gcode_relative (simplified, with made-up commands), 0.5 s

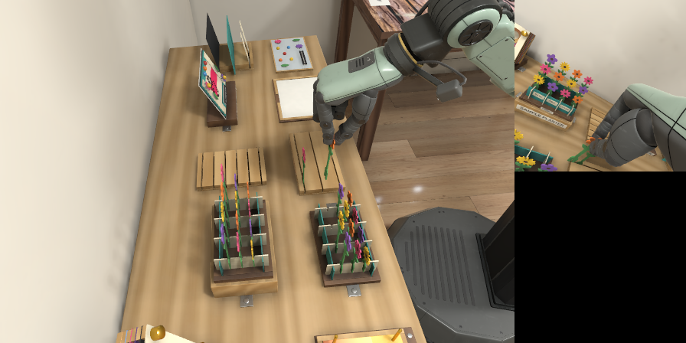R 524 223 212, 12 2 -99, 99 7 12, 0, tips 19 45 149, 23 60 150, 8 53 77, -14 51 68. Base. Camera 532 702 658, 18 -63 -75, -98 -21 -6

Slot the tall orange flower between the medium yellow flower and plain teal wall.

G91 G1 X-21.8 Y70.5 Z-38.6
